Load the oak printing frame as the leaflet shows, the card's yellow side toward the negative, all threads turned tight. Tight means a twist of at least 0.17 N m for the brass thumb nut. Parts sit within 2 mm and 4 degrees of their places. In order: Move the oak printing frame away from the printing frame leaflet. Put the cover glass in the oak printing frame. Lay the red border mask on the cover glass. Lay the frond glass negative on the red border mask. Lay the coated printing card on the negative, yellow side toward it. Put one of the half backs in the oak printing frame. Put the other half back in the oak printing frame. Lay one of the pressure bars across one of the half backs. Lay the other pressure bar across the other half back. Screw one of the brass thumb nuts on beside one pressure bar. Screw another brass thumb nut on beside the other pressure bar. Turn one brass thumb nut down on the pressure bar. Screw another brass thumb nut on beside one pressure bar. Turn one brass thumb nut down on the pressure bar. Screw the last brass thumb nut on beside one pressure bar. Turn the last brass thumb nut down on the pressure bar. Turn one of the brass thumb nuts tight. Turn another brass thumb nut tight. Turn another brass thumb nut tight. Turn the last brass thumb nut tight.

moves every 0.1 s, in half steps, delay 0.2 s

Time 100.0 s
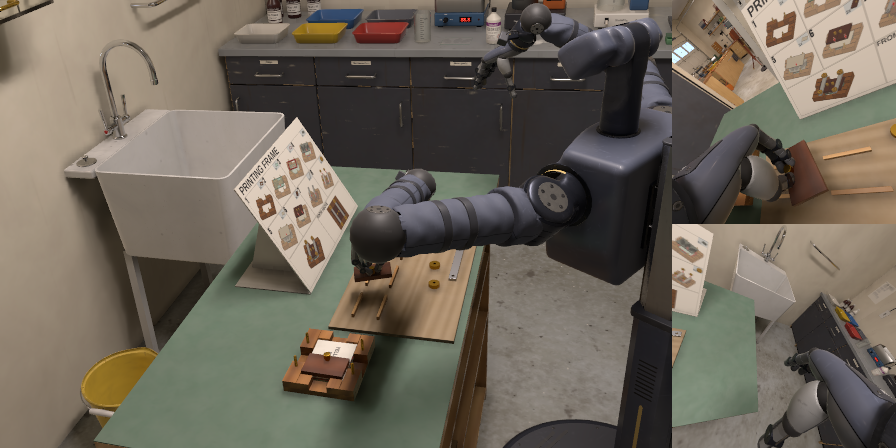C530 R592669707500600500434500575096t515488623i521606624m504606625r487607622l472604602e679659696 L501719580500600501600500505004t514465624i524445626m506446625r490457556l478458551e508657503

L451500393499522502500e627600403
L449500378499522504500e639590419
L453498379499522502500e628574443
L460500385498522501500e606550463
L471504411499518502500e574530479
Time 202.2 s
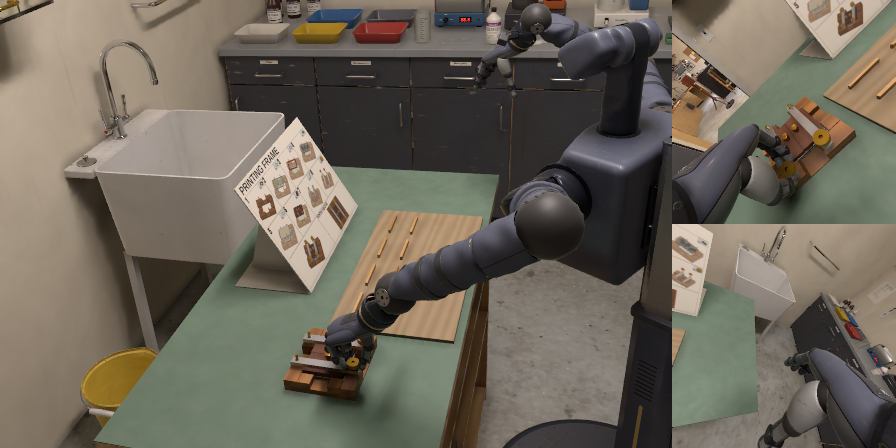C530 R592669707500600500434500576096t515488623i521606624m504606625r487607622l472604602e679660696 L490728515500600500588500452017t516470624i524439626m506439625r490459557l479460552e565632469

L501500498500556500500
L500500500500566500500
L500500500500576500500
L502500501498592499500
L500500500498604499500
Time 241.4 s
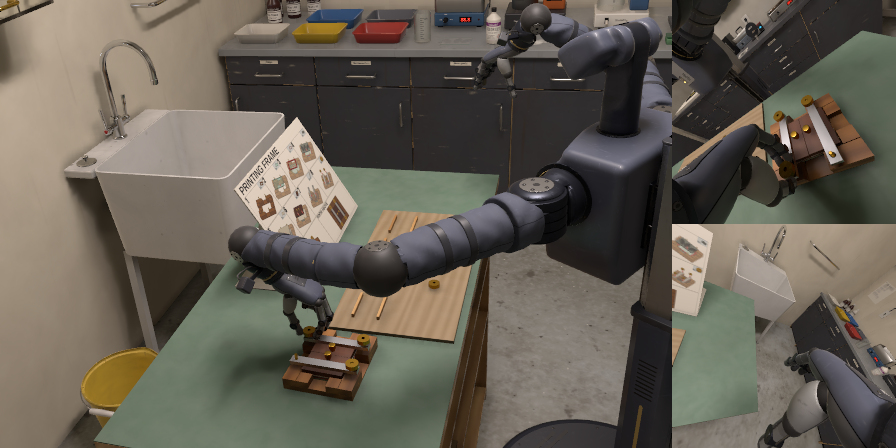C530 R592669707500600500434500576096t515488623i521606624m504606625r487607622l472604602e679659696 L468728542500600500401500514021t515472624i523436625m506436626r490457556l478458551e506669505

L501496498502390501500i500497500l501503504
L501498498502388501500r500501507l501501503
L501498498502386501500l501502503
Re502500501 L500498500502386501500r500500504l501502503e572496421
L502498501502386501500r500500502l501501503
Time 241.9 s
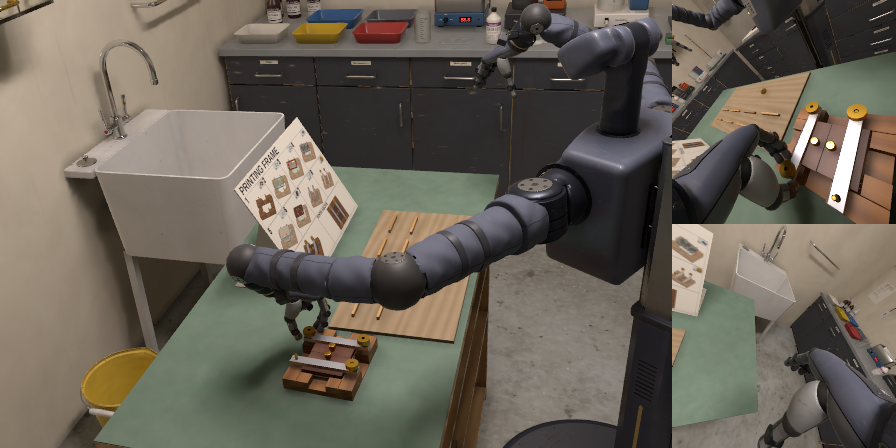C530 R592669707500600500434500576096t515488623i521606624m504606625r487607622l472604602e679659696 L468728541500600499422499438032t514476624i523430625m506430626r490459561l478460555e514669492

L502498501504388501500r500500502
L502498499502396501500
L500498500502402501500l500499501e559482460
L499498502501414502500
L501498502501428502500
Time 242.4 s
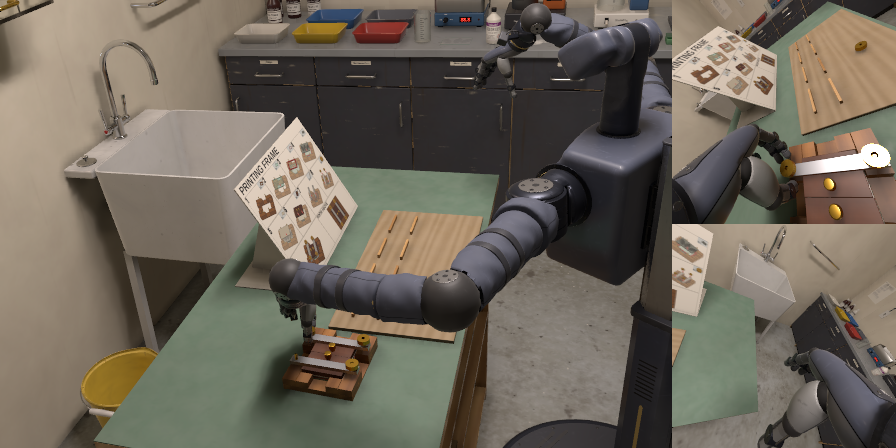C530 R592669707500600500434500576096t515488623i521606624m504606625r487607622l472604602e679659696 L468728541501600499513499401032t514477624i523430625m506430626r490459566l479462558e532666474

L502500501501436502500e522474489
L502500501502436501500
L502500501500436500500e505496497
L500500500500436500500
L498498501500434500500
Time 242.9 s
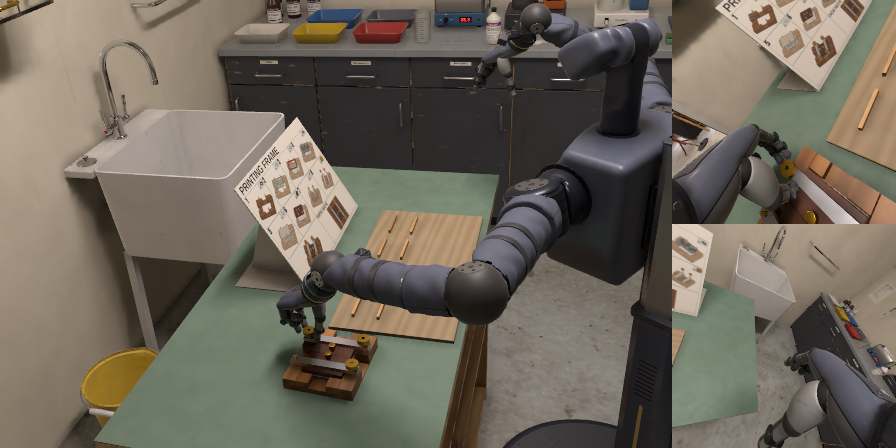C530 R592669707500600500434500576096t515488623i521606624m504606625r487607622l472604602e679659696 L469727541500600500574500432032t514477624i523430625m506430626r490459566l479461559e540659470

L500500500500424500500
L499500502500412500500
L498500501500402500500
L498500501500394500500
L499502502500390500500
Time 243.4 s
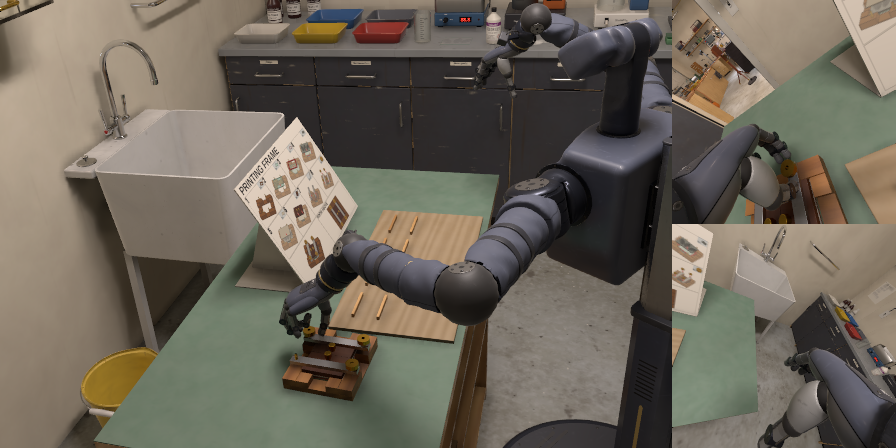C530 R592669707500600500434500576096t515488623i521606624m504606625r487607622l472604602e679659696 L469727541500600500600500494032t514477624i523430625m506430626r490459566l479461559e535662472

L500504500498386499500
L500504500499408498500
L502502501497452497500
hold
hold
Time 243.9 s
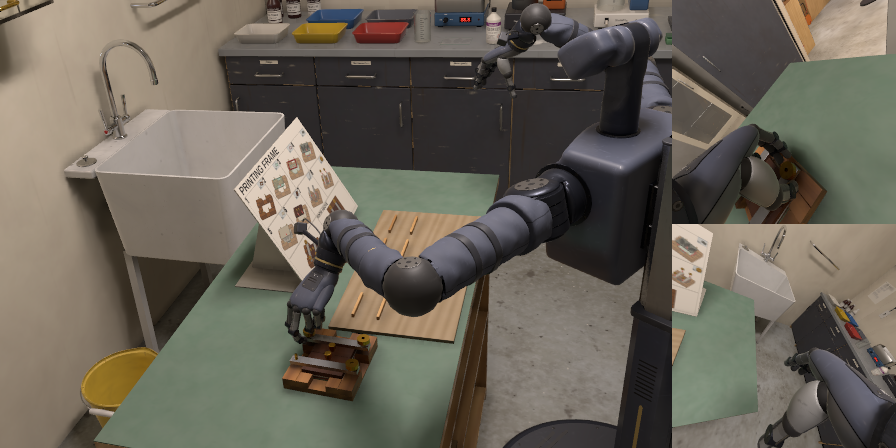C530 R592669707500600500434500576096t515488623i521606624m504606625r487607622l472604602e679659696 L468728542499600501562500578032t514477624i523430625m506430626r490459566l479461559e517668488

L500500500500500500500
L499502502
hold
hold
hold
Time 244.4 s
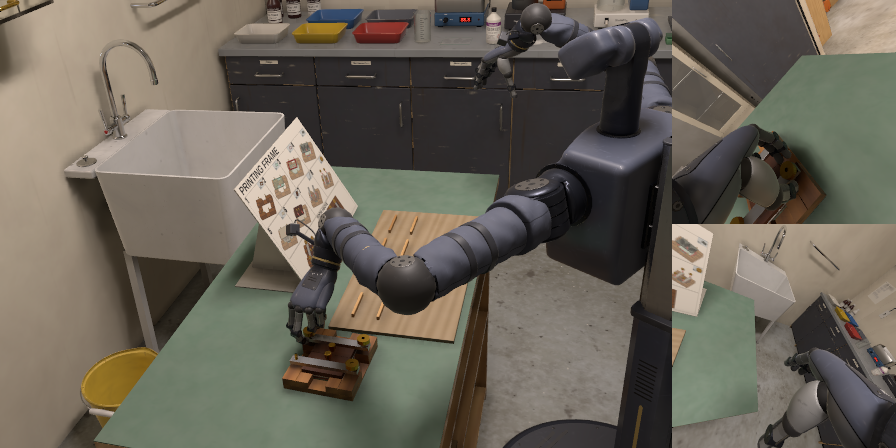C530 R592669707500600500434500576096t515488623i521606624m504606625r487607622l472604602e679659696 L468728542499600500557500582032t514477624i523430625m506430626r490459566l479461559e516668490

Lt501495500i500504500m500506499
hold
Lt500495500i500504500m500505500
Lt500496500i500504500m500504500
Lt500501500m500504500
Li500504500m500505500
